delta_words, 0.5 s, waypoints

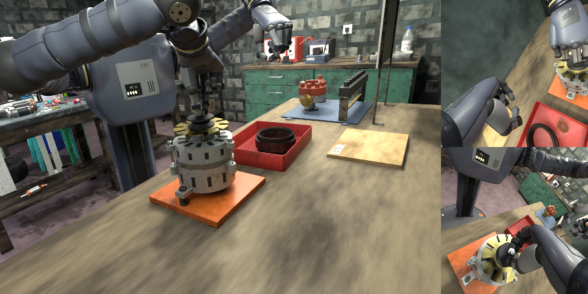R -57 139 574, 0 100 -1, 16 1 99, 15, tips 15 30 125, 24 61 126, 7 59 126, -10 40 66, -22 39 59. L 114 72 711, 0 100 -1, -40 1 92, 7, tips 18 -32 107, 18 -63 108, 6 -43 74, -10 -40 66, -21 -39 60. Camera 345, -3 37 93, 100 9 0

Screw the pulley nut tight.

R down 1 near 1 cw 14 close 15t502516496i499493498m499496497r500500495l501500496 L right 0 close 1t500500500i500500500m500500500r500500500l501500499
